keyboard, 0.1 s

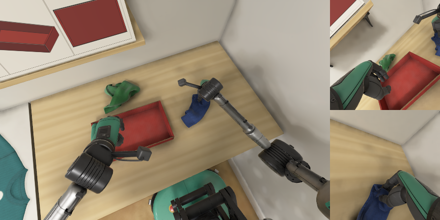R 169 652 335, -1 99 -12, 33 12 94, 6, tips 16 32 126, 23 52 126, 4 53 126, -13 48 122, -28 49 109. L -145 497 120, -1 100 8, 17 8 -98, 18, tips 15 -30 124, 21 -63 125, 4 -63 125, -13 -64 122, -28 -66 109. Base. Camera 676, 0 93 38, 100 0 0

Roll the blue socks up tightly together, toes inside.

R> d1 r1 i1 x6 L> x1
